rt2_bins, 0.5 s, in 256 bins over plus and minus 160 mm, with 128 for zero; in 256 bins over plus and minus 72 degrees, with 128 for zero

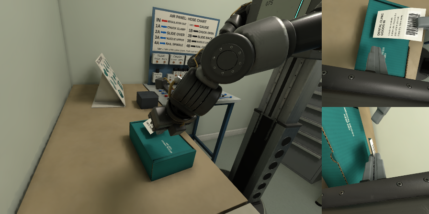R 584 104 145, 89 37 -27, 27 6 96, 0. L 652 206 141, 13 -59 -80, -98 -21 0, 0. Base. Camera 769 578 394, -26 -87 -41, -96 25 10

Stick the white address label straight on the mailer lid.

0 128 128 93 128 128 129 255 142 72 106 128 128 128 255 128 128 128
